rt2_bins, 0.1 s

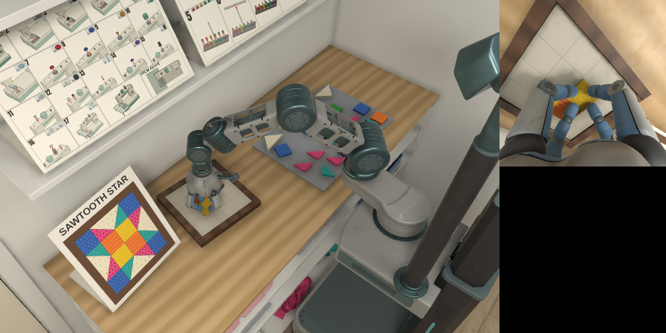R 570 293 48, 0 0 -100, 15 99 0, 31, tips 0 -25 157, 24 0 157, 0 25 157, -25 0 158. Base. Camera -102 852 1229, 43 -49 -76, -76 -65 -1

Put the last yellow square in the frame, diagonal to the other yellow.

0 128 128 128 128 128 128 197 128 128 128 128 128 128 128 128 128 128 128 128 128 128 128
